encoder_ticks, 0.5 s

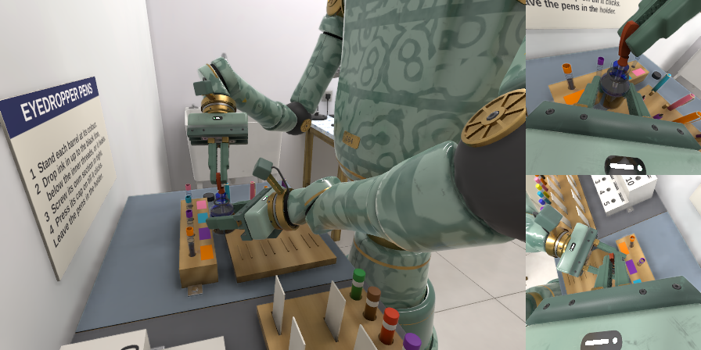R joints 22 8 -28 107 80 -107 -5, 410 8 161, 12 66 -74, 98 -17 0, 7. L joints 57 32 -115 105 -31 -56 -54, 410 15 82, 71 -62 -34, -65 -76 1, 46. Torso joints 452. Base. Camera 451 496 367, -23 -89 -39, -97 25 0
2295,2136,1726,3271,2963,835,1996,7,2691,2417,739,3246,1697,1413,1437,46,452,0,0,2048

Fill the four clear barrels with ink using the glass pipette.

2285,2135,1727,3262,2948,852,1976,7,2691,2417,739,3246,1696,1413,1437,36,452,0,0,2048
